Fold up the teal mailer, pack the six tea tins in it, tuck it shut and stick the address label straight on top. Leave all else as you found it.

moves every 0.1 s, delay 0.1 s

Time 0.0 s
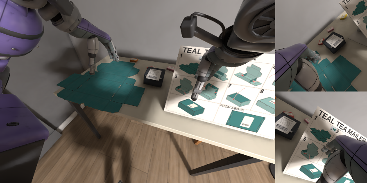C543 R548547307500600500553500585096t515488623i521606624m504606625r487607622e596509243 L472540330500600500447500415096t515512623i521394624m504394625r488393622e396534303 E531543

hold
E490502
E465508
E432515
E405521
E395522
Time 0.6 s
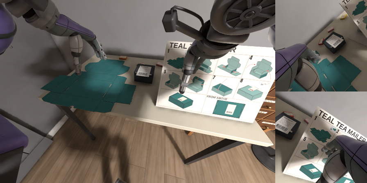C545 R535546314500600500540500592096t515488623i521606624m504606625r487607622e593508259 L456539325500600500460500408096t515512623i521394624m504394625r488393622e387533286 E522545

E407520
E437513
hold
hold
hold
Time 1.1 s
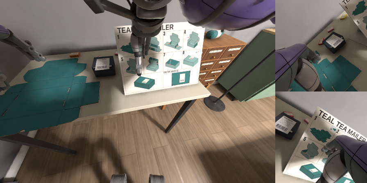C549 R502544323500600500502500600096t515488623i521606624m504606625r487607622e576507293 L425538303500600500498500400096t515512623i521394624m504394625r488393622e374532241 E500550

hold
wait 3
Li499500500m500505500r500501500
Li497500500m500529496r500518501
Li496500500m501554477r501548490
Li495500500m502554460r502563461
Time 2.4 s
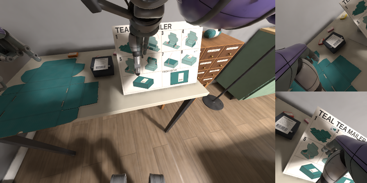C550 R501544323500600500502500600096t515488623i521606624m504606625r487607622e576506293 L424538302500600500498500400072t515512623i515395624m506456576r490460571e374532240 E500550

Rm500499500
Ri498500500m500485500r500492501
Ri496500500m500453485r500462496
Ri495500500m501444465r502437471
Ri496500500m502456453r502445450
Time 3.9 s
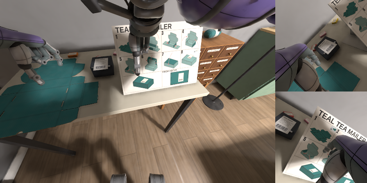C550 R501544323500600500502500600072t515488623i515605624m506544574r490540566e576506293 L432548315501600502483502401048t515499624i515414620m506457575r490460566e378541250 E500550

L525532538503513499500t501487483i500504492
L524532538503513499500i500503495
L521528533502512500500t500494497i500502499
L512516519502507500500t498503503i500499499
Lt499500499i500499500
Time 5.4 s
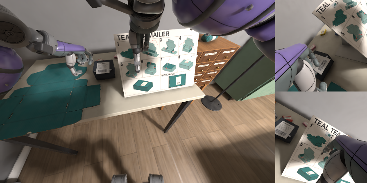C550 R501543325500600501502499600072t515488623i515605624m506544574r490540566e574516297 L445562336503600506462507408027t516482607i516424608m506457574r490460566e389557266 E500550

R500477500e495488500 L500476500e502479500
R500480500e496488499 L500479500e502480499
R500477500e496486499 L500477500e502479499
R500476500e496485499 L500476500501500500500e502478499
R500478500e496486499 L500478500e501479498
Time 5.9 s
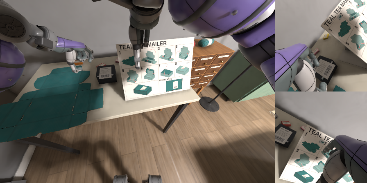C550 R501541327500600501502499600072t515488623i515605624m506544574r490540566e571521299 L445560338503600506462507408027t516482607i516424608m506457574r490460566e391557269 E500550

R500480500e496488499 L500480500e502480499
R500479501e495489499 L500479500e502479499
R500480500e495490498 L500480500e502479499
R500482500e495492498 L500483500499500500500e502481498
R500489500e495496497 L500489500e502484496
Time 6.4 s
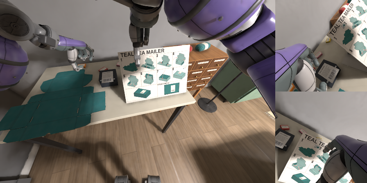C550 R501541330500600501502499600072t515488623i515605624m506544574r490540566e569526301 L445560341503600506462507408027t516482607i516424608m506457574r490460566e392557271 E500550

R500496501499500500500e495504499 L500496500e502491496
Re496506500
hold
L500498500
hold
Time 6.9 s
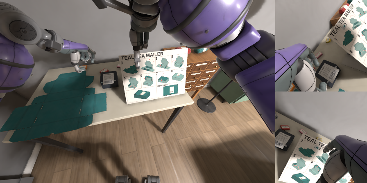C550 R501544331500600499501501600072t515488623i515605624m506544574r490540566e568531302 L445564342503600505462506408027t516482607i516424608m506457574r490460566e392558271 E500550

hold
B500501500
B500504501
B499507502
B499510503
B499513503
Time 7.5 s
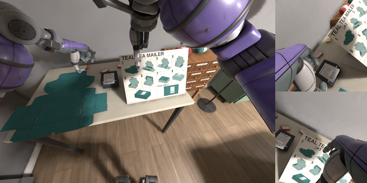C550 R501544331500600500501500600072t515488623i515605624m506544574r490540566e567531302 L445563342503600505462506408027t516482607i516424608m506457574r490460566e391558271 E500550

B499516504
B499519505
B498522506
B498525506
B498527506
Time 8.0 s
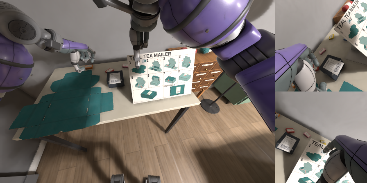C550 R501544331500600500501500600072t515488623i515605624m506544574r490540566e567531302 L445563342503600505462506408027t516482607i516424608m506457574r490460566e392558271 E500550

B498529507
B497531508
B497534509
B497535509
R499500500 B497537510
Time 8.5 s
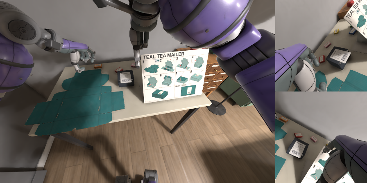C550 R501544331500600500501500600072t515488623i515605624m506544574r490540566e567531302 L445563342503600505462506408027t516482607i516424608m506457574r490460566e392558271 E500550

B497538510
B497539510
B497540510
B497541510
B497541510
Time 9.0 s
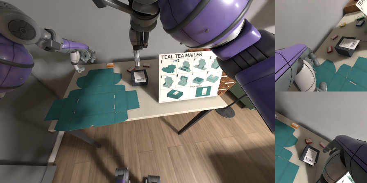C550 R501544331500600500501500600072t515488623i515605624m506544574r490540566e567531302 L445563342503600505462506408027t516482607i516424608m506457574r490460566e392558271 E500550

B496541511
B496542511
B496542511
B497541510
B497540510
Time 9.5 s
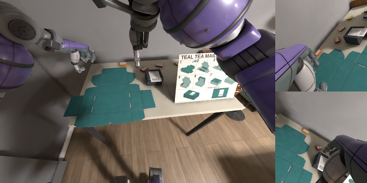C550 R501544331500600500501500600072t515488623i515605624m506544574r490540566e567531302 L445563342503600506462506408027t516482607i516424608m506457574r490460566e392558271 E500550

B497538510
B497538510
B497536509
B497535508
B497532508
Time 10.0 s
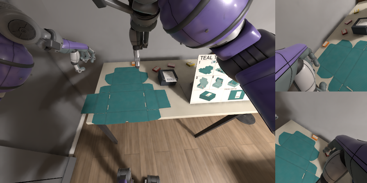C550 R501544331500600500501500600072t515488623i515605624m506544574r490540566e565531302 L445563342503600506462506408027t516482607i516424608m506457574r490460566e390558270 E500550

B498531508
B498529508
B498525507
B498522506
B498520505
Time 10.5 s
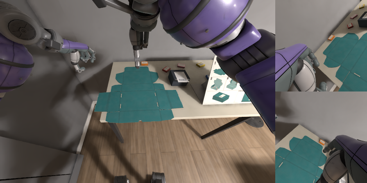C550 R501544331500600500502500600072t515488623i515605624m506544574r490540566e568531302 L445563342504600505462506408027t516482607i516424608m506457574r490460566e393558271 E500550

B499518504
B499515503
B499512503
B499508502
B500505502
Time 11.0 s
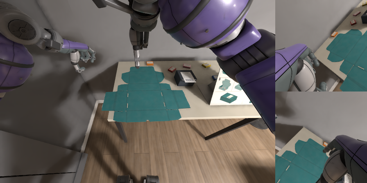C550 R501544331500600500502500600072t515488623i515605624m506544574r490540566e568531302 L445563342504600505462506408027t516482607i516424608m506457574r490460566e393558271 E500550

hold
hold
hold
hold
hold
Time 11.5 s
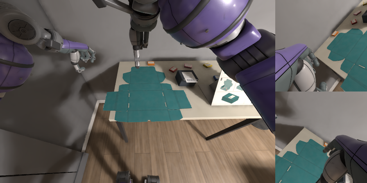C550 R501544331500600500501500600072t515488623i515605624m506544574r490540566e567531302 L445563342503600505462506408027t516482607i516424608m506457574r490460566e392558271 E500550

hold
hold
hold
R514517512501497500500t500505501i500490501e524498493 L506519510501503500500
R528534524502495500500t500511501i500484500e545501485 L513539520501507500500
R537543529502494500500t500511501i500484497e548512481 L518550526501509500500
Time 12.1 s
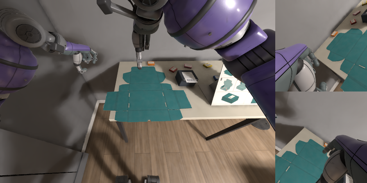C550 R503546333500600500500500600070t515489623i515603624m506544574r490540566e571530301 L446566344504600506460507408027t516482607i516424608m506457574r490460566e393559271 E500550

R537543529503494500500t500511500i500487489e541521480 L517549526501509499500
R536542527503493500500t500510495i501487484e535528479 L515548525502508499500
R537543525504494499500t500512488e532529477 L515549525502509499500
R538543524504495499500t500512483i500497492 L517549525502509500500
R539543523503495498500t501509486i500499498 L517548526502508500500
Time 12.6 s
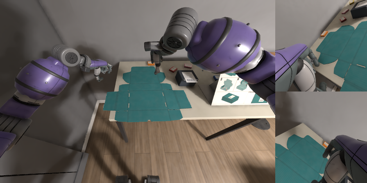C550 R522568347501600505489495599038t516508620i516577610m506544574r490540566e591541290 L454591357506600507446509416027t516482607i516424608m506457574r490460566e402569274 E500550

R539543523503495497500t499505498i500495498m500500499r500500499 L516548526502508499500
R539543523503496496500t500500499i500499500m500499500r501500500 L516549526502509499500
R538543523503498496500t500502499i500498500m500499500r500500499 L516549526502509500500
R537543524503498496500t501506496i501496499m500500498r500500498 L515545524502508500500
R536542524503499495500t501501498i500501501m500501500r499500500e503509494 L510528515
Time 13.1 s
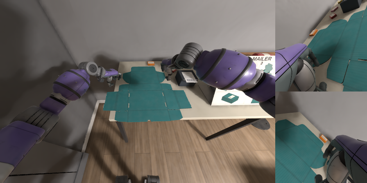C550 R544593360507599510481491598027t516517608i516575607m506543574r490540566e600550280 L464618371508599507433511427027t516482607i516424608m506457574r490460566e417576281 E500550

R537543525502499494500t500499499r500500501 L504512506
R537542524502500494500i499504501 L500501501502500500500
R537543524502500493500m500500501
R536542524502500493500
R533541522501500493500 L500502500
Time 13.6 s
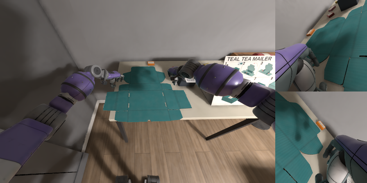C550 R564615373518598513478491597028t516517606i516576608m506544574r490540566e599555279 L466623374509599509431513429027t516482607i516424608m506457574r490460566e422577283 E500550

R519537513501501495500 L502512500
R504531505 L503522500
R495523501 L504522500
R495515501 L503515500
R497508500 L503508500
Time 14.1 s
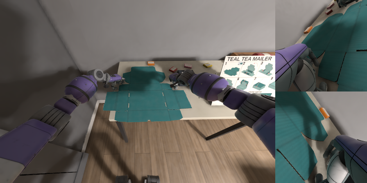C550 R570631377523596514478491597028t516517606i516576608m506544574r490540566e592562281 L467631374509599509431513429027t516482607i516424608m506457574r490460566e425578283 E500550

R499506500 L501506500
R500506500 L501507500
L501507500499500500500t501501500
Rt502499501
hold
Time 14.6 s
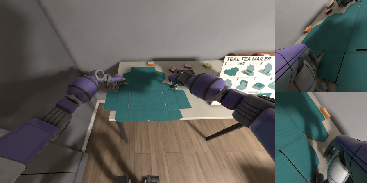C549 R570632378523596514479491597027t515518606i516576608m506544574r490540566e591563282 L467631374508599509431512429027t515482606i516424608m506457574r490460566e426578284 E500550

Rt503499501 L501506500
R498504502 L504504501
R495503503t503498501 L507503502
R493502502e497498503 L508502502t502501500
R491502501500499501500 L506502501
R487503499499494503500t503499500 L499502501t503501500
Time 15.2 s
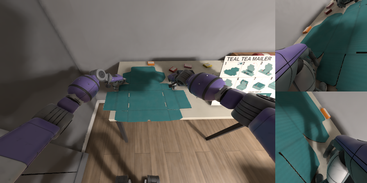C550 R569631378524596514478492597028t515517607i516576608m506544574r490540566e590563283 L469631374508599509431512429028t515483606i516424608m506457574r490460566e427578285 E500550

R482503497497487506500 L491502501500501499500
R475503495495482509500 L483502501
R470502494494478511500t506499500 L478502502500501499500t502500500
R468502494495476511500t507499500 L477502502500502500500
R468501495497476511500t507500500 L477502502
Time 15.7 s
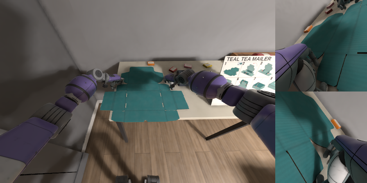C550 R560632376510599511457494590028t513517607i516576608m506544574r490540566e590560284 L464631375509599508430512430028t517483607i516424608m506457574r490460566e426577285 E500550

R472501494498479510500 L481501501
R476501494499483509500t506501499 L484500501500501500500t501499500
R484501496500490506500 L492500501
R491502498500496503500 L498500501
R495502499 Lt502499499
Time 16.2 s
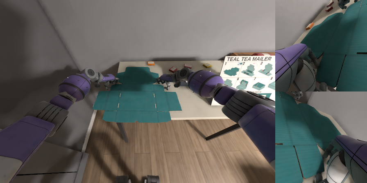C550 R549631374493599509432489573028t517517607i516576608m506544574r490540566e585564286 L454632376508599508428512431028t516484607i516424608m506457574r490460566e424575285 E500550

Rt503500499
hold
R494502497 L503499500t502499499
R494503495500501501500t503500499 L505499499500501499500
R494501495 L505499499t502498499
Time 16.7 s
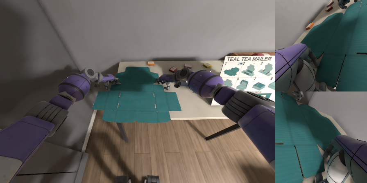C550 R548631374493599509431488572028t516517606i516576608m506544574r490540566e585564286 L454632376508599508428512432028t515483607i516424608m506457574r490460566e424575285 E500550

R495499497 L505498500
R495495499 L504494501t504498499
R494491500 L504490500
R493488499 L505488500
R492487499 L506488500
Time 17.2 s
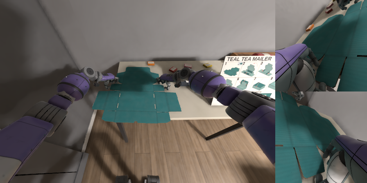C550 R548629373493599509432488572028t516517607i516576608m506544574r490540566e587563285 L454629375509599508427512432027t515482606i516424608m506457574r490460566e423575285 E500550

R492487500t503501499 L507488500t505499499
R492489500 L506490500
R498500500 L501500500
R504512500t503502499 L495513500
R505519500 L494521500500499500500
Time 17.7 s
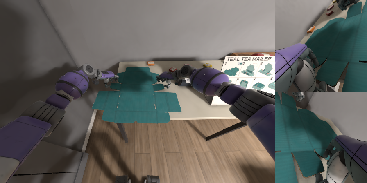C550 R548626373492599509432488572028t517517606i516576608m506544574r490540566e589561285 L455626375509599508427512432026t517481606i516424608m506457574r490460566e422574285 E500550

R502518500 L497522500t502501500
R499511500t501500499 L500514500
Lt501501500
Rt500499500 Lt500501500
Rt499499500
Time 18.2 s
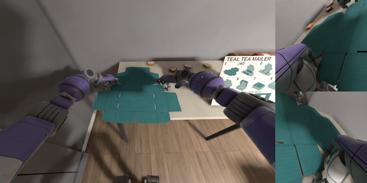C549 R549632373492599509432488572026t518519606i516576608m506544574r490540566e586564285 L453632376509599509428513432027t519482606i516424607m506457574r490460566e424575285 E500550

Rt499498500 Lt499501500i500499501
R499503497 L500500499t499501500
R499503495500501501500 L501497499500501501500t499501500
R497503496t500498500 L504497499t499501500
R495502497e502497501 L507498499500501500500t499500500
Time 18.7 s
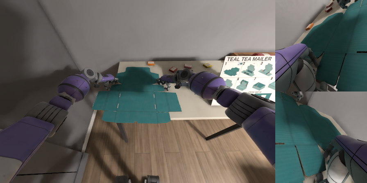C550 R548632372492599509433487573027t516519606i516576608m506544574r490540566e587564284 L454632375509599509427512432028t517483607i516423608m506457574r490460566e424575285 E500550

R495501498e501497502 Lt499500500
R496499499 L503499500
R497495499 L502495501t501499500
R497491499t503499500 L503490501
R496487499500500500500 L503487500
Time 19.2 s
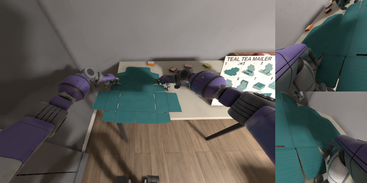C550 R548630371492599509433488573029t515516607i516576608m506544574r490540566e588563284 L455630375509599509427512433029t514484607i516423608m506457574r490460566e423575285 E500550

R495486500 L504486500t503499499
R494486500 L506487500t503499499
R493486500t502501499 L507487500t503499499e494496501
R491485500 L509486500
R489485500 L510485500t503499499
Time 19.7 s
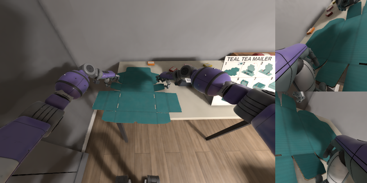C550 R546623371492599509433488573029t516516607i516576608m506544574r490540566e591559284 L457623375509599509427512433028t515483606i516423608m506457574r490460566e421574284 E500550

R487486500t502501499 L513486500
R486488500 L513489500
R489493500t502501499 L510493500
Rt502501499
R498501500
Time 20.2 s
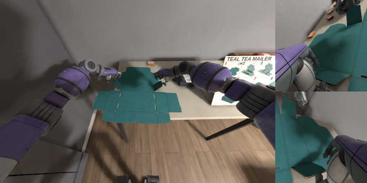C550 R541617372492599509433488573028t516517606i516576608m506544574r490540566e591556285 L461617375509599509427512433027t516482606i516423608m506457574r490460566e420573285 E500550

L502501500t502501500
hold
Rt501499500
R500501500 L500502500t501501500
R507501498500501500500 L495502501
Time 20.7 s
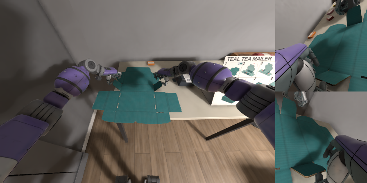C550 R541617372492599509433488573027t517518606i516576608m506544574r490540566e591556285 L461617375509599509427512433027t517482606i516423608m506457574r490460566e420573285 E500550

R514504496 L489503501500501500500t501502500
R518512497500501500500t500499500 L485511501
R518522498 L483521501t500501500
R513529499t499499500 L487530501t499500500
R507530500t499500500 L493530501
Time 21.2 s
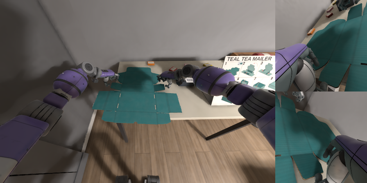C550 R549624370492599509433488574028t517517606i516576608m506544574r490540566e593559283 L455623375509599508426512434028t518483607i516423608m506457574r490460566e420573285 E500550

R501522500t499500500 L499523500
R499513500e494504502 L501513499t499500500
R498506500e497500502 L502506499
L500503500
R500503500 Li500500499
